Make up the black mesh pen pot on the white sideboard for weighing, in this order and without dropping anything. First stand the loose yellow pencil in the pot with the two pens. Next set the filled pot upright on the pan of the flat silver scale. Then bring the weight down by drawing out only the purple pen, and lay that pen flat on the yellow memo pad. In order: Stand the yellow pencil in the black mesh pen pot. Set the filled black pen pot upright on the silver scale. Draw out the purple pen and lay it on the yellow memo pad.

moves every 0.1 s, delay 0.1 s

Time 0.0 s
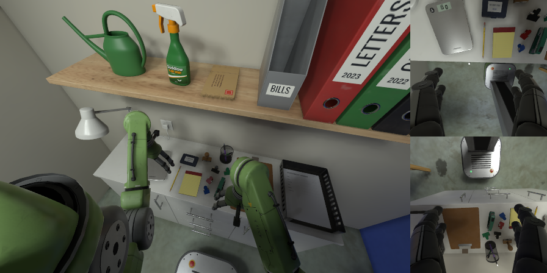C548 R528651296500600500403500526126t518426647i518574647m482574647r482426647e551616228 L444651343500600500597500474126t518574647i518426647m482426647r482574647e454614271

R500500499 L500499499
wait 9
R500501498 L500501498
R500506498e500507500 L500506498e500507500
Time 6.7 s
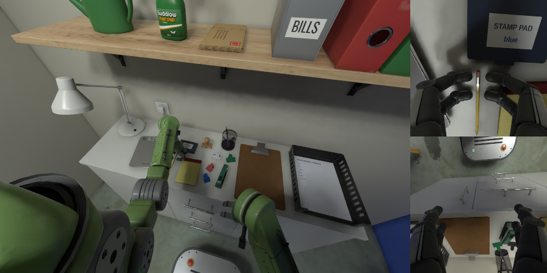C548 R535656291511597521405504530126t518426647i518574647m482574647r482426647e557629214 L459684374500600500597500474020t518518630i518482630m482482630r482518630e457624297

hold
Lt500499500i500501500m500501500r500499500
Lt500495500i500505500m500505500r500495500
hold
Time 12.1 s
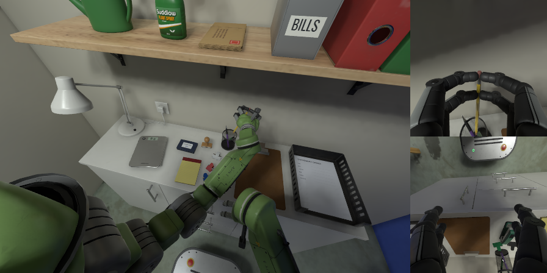C548 R535656291511597521405504530126t518426647i518574647m482574647r482426647e557628214 L554622399519515597590537477001t518509630i518492631m482492631r482509630e489629286

L495530505503501505500
L485533501
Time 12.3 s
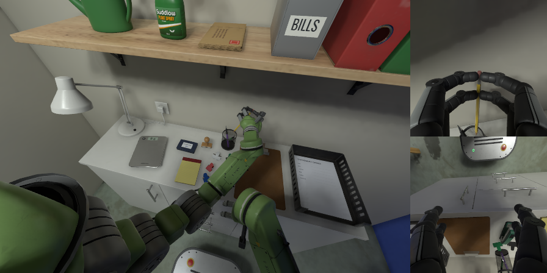C548 R535656291510597521405504530126t518426647i518574647m482574647r482426647e557628214 L555628401519513597587543477001t518509630i518492631m482492631r482509630e488630286

L482532499
L483529498
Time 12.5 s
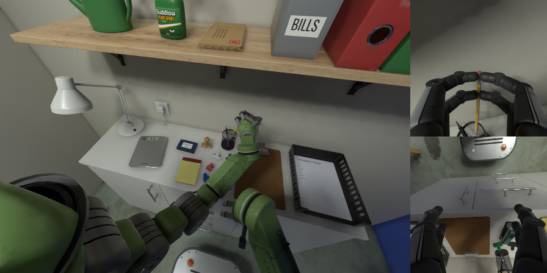C548 R535655291511597521405504530126t518426647i518574647m482574647r482426647e557628214 L552635401519512597587544478001t518509630i518492631m482492631r482509630e486633285

L485526499
L487521500
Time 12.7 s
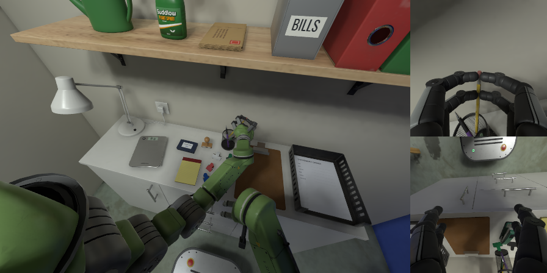C548 R535655291511597521405504530126t518426647i518574647m482574647r482426647e557628214 L549641401519512597587544477001t518509630i518492631m482492631r482509630e484635284

L490517499
L491514499
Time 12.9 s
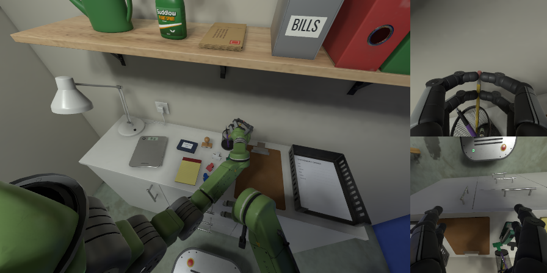C548 R535656291510597521405504530126t518426647i518574647m482574647r482426647e557628214 L547645401519512597587544477001t518509630i518492631m482492631r482509630e482636283

L492511499
L495506499
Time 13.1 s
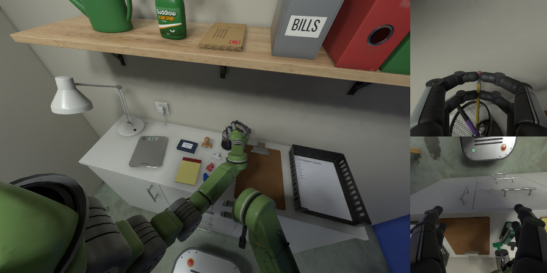C548 R535656291511597521405504530126t518426647i518574647m482574647r482426647e557628214 L545648401519512597587544477001t518509630i518492631m482492631r482509630e481637283

hold
hold
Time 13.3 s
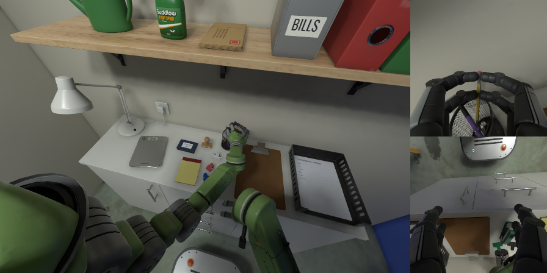C548 R535656291511597521405504530126t518426647i518574647m482574647r482426647e557628214 L544649401519512597587544477001t518509630i518492631m482492631r482509630e481638282

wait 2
Li500512492r500490495
L500498499
hold
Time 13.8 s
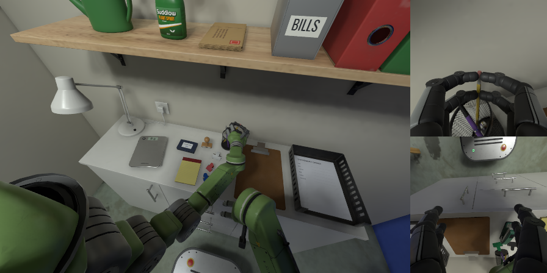C548 R535656291511597521405504530126t518426647i518574647m482574647r482426647e557628214 L545649401519512597587544477001t518509630i518492631m482492631r482509631e481637282

hold
hold
Lt500497499i500506497m500506497r500494498
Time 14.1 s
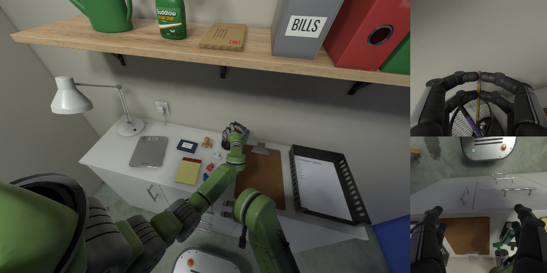C548 R535656291511597521405504530126t518426647i518574647m482574647r482426647e557628214 L545649401519512597587544477001t518509630i518492631m482492631r482509631e481637282

L499498499t500500499i500501500m500501500r500499500
L499498498t500501500i500499500m500499500r500501500
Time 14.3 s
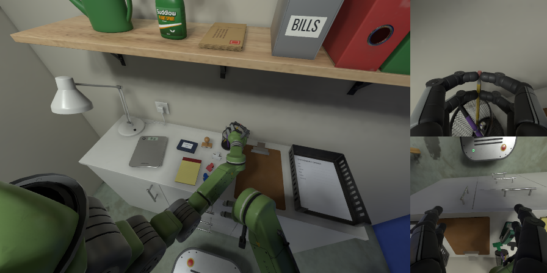C548 R535656291511597521405504530126t518426647i518574647m482574647r482426647e557628214 L545649401519512597587544477002t518510631i518492631m482492631r482509631e481637282

L499497497t500502500i500498500m500498500r500502500
L498492494t500503500i500497500m500497500r500503500
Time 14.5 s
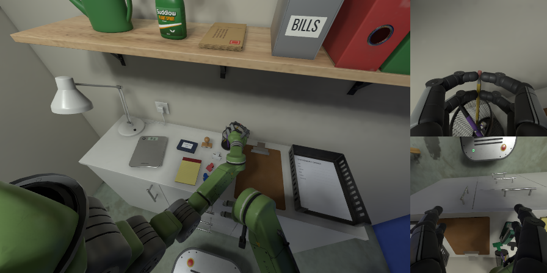C548 R535656291511597521405504530126t518426647i518574647m482574647r482426647e557628214 L545649400519512597587544477003t518510630i518491631m482491631r482510631e481638282

L497487488500500499500t500503500i500496500m500497500r500503500
L497485476498499496500t500508500i500491500m500491500r500508500
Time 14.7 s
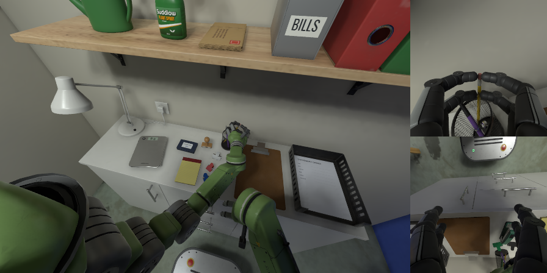C548 R535656291510597521405504530126t518426647i518574647m482574647r482426647e557628214 L544646398519512597587543477007t518513630i518489631m482489631r482511631e480638280

L497487466496499492500t500512501i500486500m500486500r500513500
L496499462494499488500t500516500i500483500m500483500r500517500
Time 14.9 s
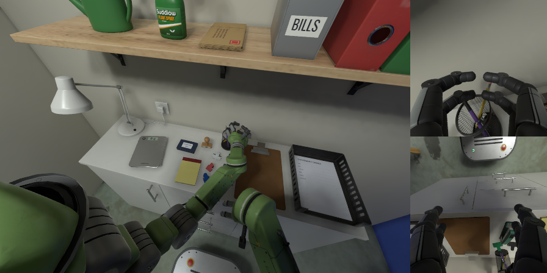C548 R535656291510597521405504530126t518426647i518574647m482574647r482426647e557628214 L544643391519514597590538477020t518519631i518483631m482483631r482517631e477639276

L492513464492498485500t500516504i500481504m500482504r500518504
L485525472490498485500t500515510i500485510m500485510r500515510
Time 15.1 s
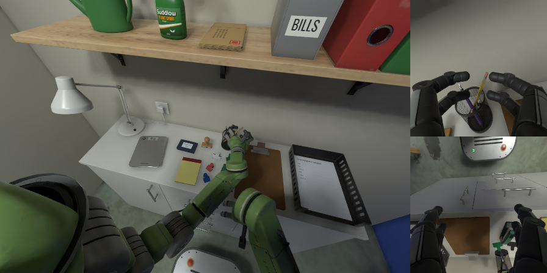C548 R535656291510597521405504530126t518426647i518574647m482574647r482426647e557628214 L542646384520517596593527476041t518529632i518472632m482472632r482528632e474641271

L478532479488498486500t500518515i500486513m500486513r500514513
L474533486487498488500t500518511i500485510m500484510r500515510
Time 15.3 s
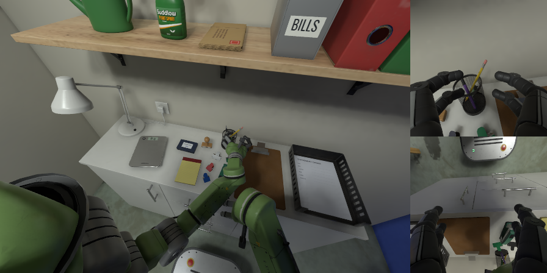C548 R535656291510597521405504530126t518426647i518574647m482574647r482426647e557628214 L538653380521524595596515475062t518540641i518462640m482462640r482538640e469643267

L474530490488498490500t500518505i500480506m500480506r500520506
L479523493492498492500t500513501i500482503m500482503r500518503
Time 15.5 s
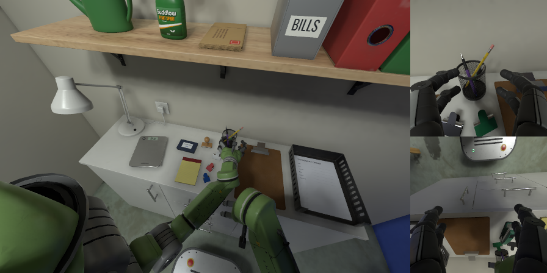C548 R535656291510597521405504530126t518426647i518574647m482574647r482426647e557628214 L533659377522530593597505476084t518552647i518452646m482452646r482548646e465644264

L486515495495499495500i500488501r500512501
L493507498497499498500t500504500m500495500
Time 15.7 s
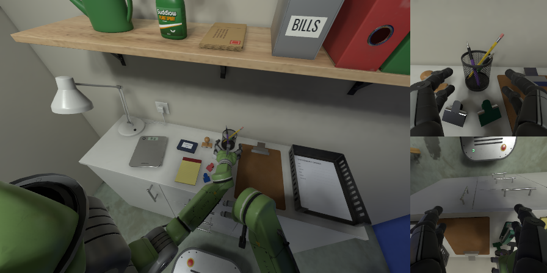C548 R535656291511597521405504530126t518426647i518574647m482574647r482426647e557628214 L530663376522533592597500476101t518559647i518441647m482441647r482559647e463644263

hold
hold
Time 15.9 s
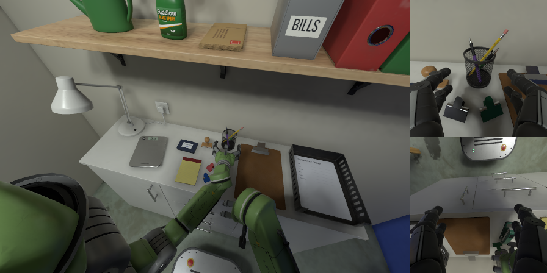C548 R535656291511597521405504530126t518426647i518574647m482574647r482426647e557628214 L529664376522534591597500477104t518560647i518440647m482440647r482560647e463644262

hold
L501500507
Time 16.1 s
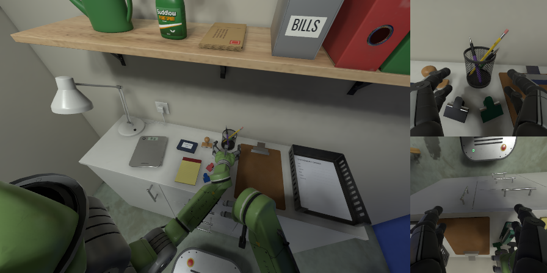C548 R535656291511597521405504530126t518426647i518574647m482574647r482426647e557628214 L529664376522534591597500477104t518560647i518440647m482440647r482560647e463644262

L503502515
L505503523
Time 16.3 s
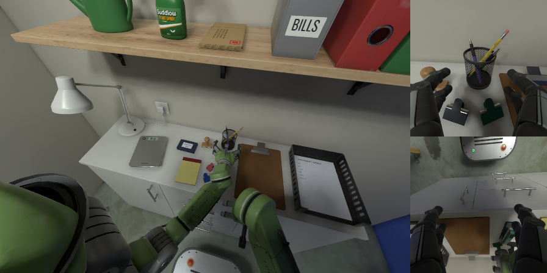C548 R535655291511597521405504530126t518426647i518574647m482574647r482426647e557628215 L530664380522534591597500477104t518560647i518440647m482440647r482560647e465644265

L507504527
L507504528500501500500
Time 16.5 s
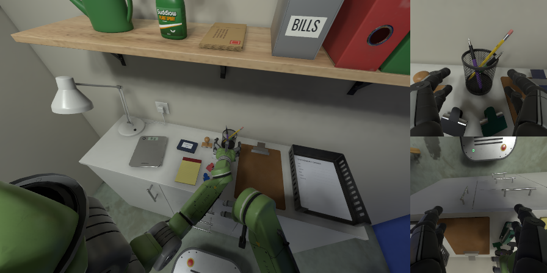C548 R535656291511597521405504530126t518426647i518574647m482574647r482426647e557628214 L531665385522534591597500477104t518560647i518440647m482440647r482560647e468643269

L506503526
L504502519
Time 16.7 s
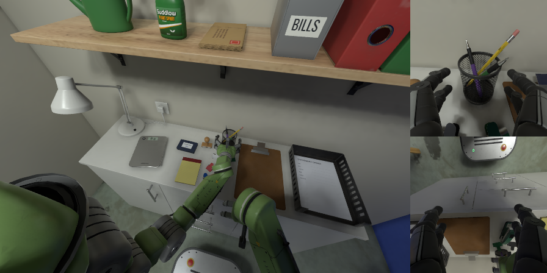C548 R535656291511597521405504530126t518426647i518574647m482574647r482426647e557628214 L533666391522534591597500476104t518560647i518440647m482440647r482560647e471642273

L502501511
L500500504
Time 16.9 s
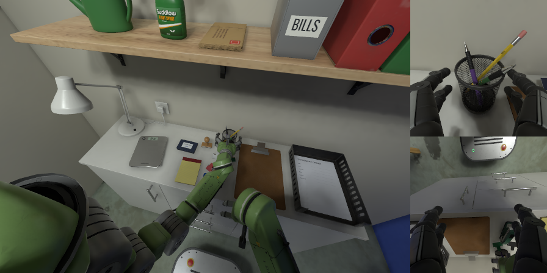C548 R535656291511597521405504530126t518426647i518574647m482574647r482426647e557628214 L533667394522534591597500476104t518560647i518440647m482440647r482560647e472641276

hold
hold
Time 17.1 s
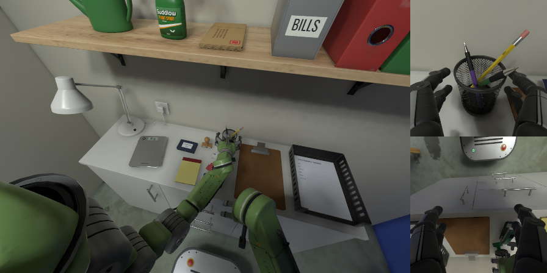C548 R535655291511597521405504530126t518426647i518574647m482574647r482426647e557628214 L533667394522534591597500476104t518560647i518440647m482440647r482560647e472641276

hold
Lt500494500i500505500m500505500r500495500
hold
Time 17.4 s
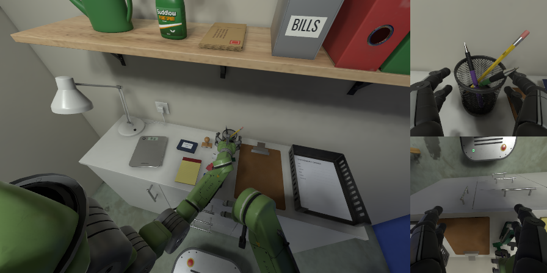C548 R535656291511597521405504530126t518426647i518574647m482574647r482426647e557628214 L533667394522534591597500476102t518559647i518441647m482441647r482559647e472641276

Li500505500m500505500
Li500505500m500505500r500495500
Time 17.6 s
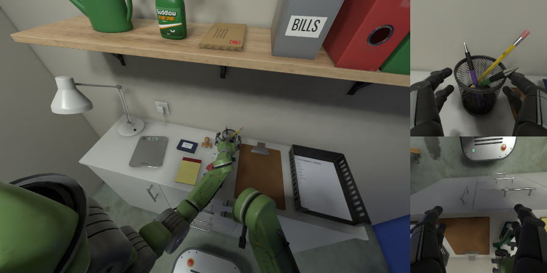C548 R535656291511597521405504530126t518426647i518574647m482574647r482426647e557628214 L533667394522534591597500476094t518555647i518445647m482445647r482555647e472641276

Lt500499500i500505500m500505500r500495500
Lt500498500i500505500m500505500r500495500
Lt500497500i500505500m500505500r500495500
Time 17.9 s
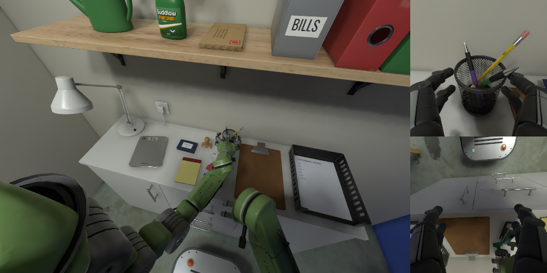C548 R535656291511597521405504530126t518426647i518574647m482574647r482426647e557628214 L533667394522534591597500476090t518554647i518448647m482448647r482552647e472641276

Lt500497500i500505500m500505500r500495500
Lt500497500i500505500m500505500r500495500
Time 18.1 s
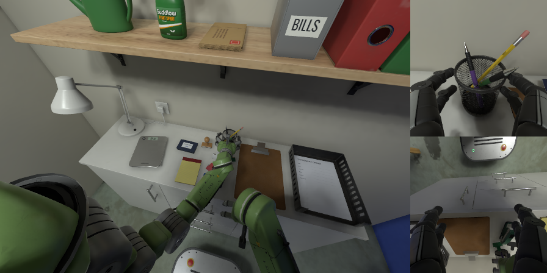C548 R535656291511597521405504530126t518426647i518574647m482574647r482426647e557628214 L533667394522534591597500476085t518552647i518451647m482451647r482549647e472641276

Lt500496500i500505499m500505499r500495499
Lt500496500i500505497m500505497r500495498
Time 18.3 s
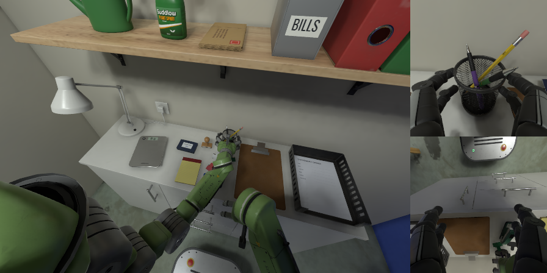C548 R535656291511597521405504530126t518426647i518574647m482574647r482426647e557628214 L533667394522534591597500476081t518551647i518454646m482454646r482547647e472641276

Lt500496499m500505495r500499500
Lt500496500i500500501m500500501r500500501
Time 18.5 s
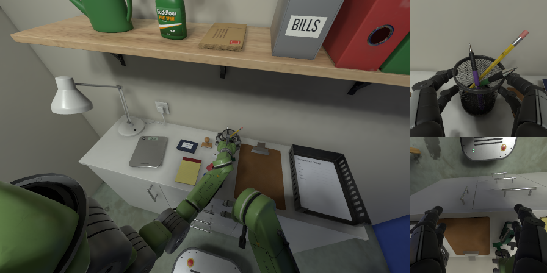C548 R535656291511597521405504530126t518426647i518574647m482574647r482426647e557628214 L533667394522534591597500476076t518548647i518456645m482456645r482546645e472641276

Lt500501500i500501501m500501501r500496500
Lt500497500i500509499m500509500r500488499
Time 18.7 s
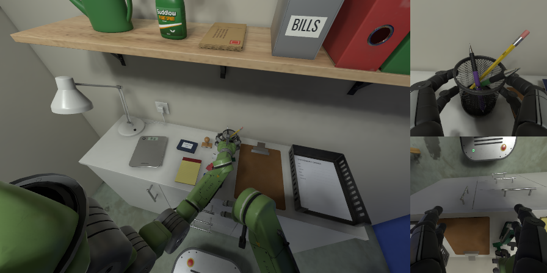C548 R535656291511597521405504530126t518426647i518574647m482574647r482426647e557628214 L533667394522534591597500476075t518547646i518455645m482455644r482547646e472641276

Lt500492500i500517497m500517497r500482498
Lt500488499i500520496m500521496r500478497
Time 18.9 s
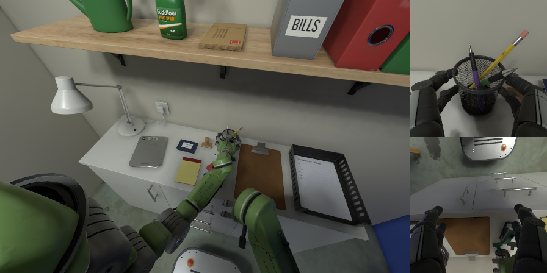C548 R535656291511597521405504530126t518426647i518574647m482574647r482426647e557628214 L533667394522534591597500476074t518547646i518457645m482456644r482546646e472641276

Li500518497m500519497
L500493499
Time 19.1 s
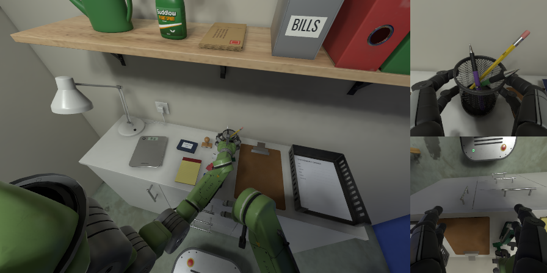C548 R535656291511597521405504530126t518426647i518574647m482574647r482426647e557628214 L533667394522534591597500476072t518546646i518458644m482458644r482546646e472641276

L499483500
L497471501501499501500
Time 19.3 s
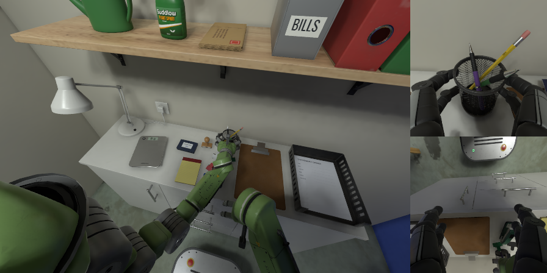C548 R535656291511597521405504530126t518426647i518574647m482574647r482426647e557628214 L533665394522534591597500476071t518545646i518458644m482458644r482546646e472641276

L491464501502499501500
L484460503503498502500
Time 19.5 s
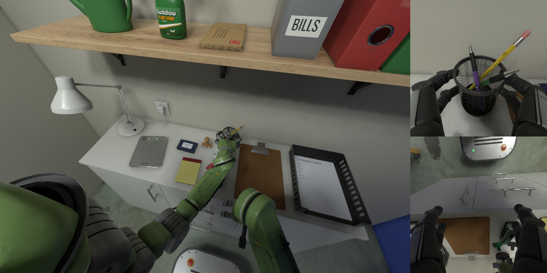C548 R535656291511597521405504530126t518426647i518574647m482574647r482426647e557628214 L533659395521534592597501477071t518545646i518458644m482458644r482546646e472640276

L474458506504496503500
L465459506505496503500
